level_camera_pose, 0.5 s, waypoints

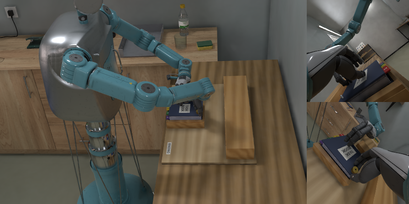R 89 1206 1596, 0 100 1, -10 -1 99, 31, tips 14 24 124, 24 70 126, 6 69 125. L 7 1190 1652, -8 71 -70, 8 70 71, 23, tips 15 -27 125, 24 -65 126, 6 -65 125. Base. Camera 2138, -6 58 81, 99 10 0
R522801649500600501490499599031t500500500i500500500m500500500 L502798663492571430508570571023t500500500i500500500m500500500 B500500500

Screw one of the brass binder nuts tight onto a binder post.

R522801649500600501490499599020t500505500i500494500m500495500 L502800663492571430508570571021t501498499i499500500
